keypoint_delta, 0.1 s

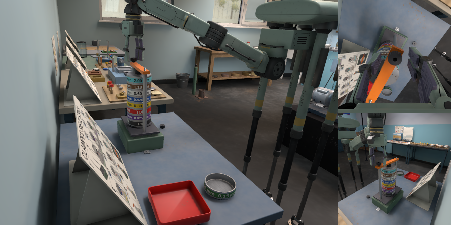R -150 157 1052, 0 100 0, 68 0 74, 56. Base. Camera 525, 2 37 93, 100 -5 0

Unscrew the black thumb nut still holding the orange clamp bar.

R500500500509500541491500459
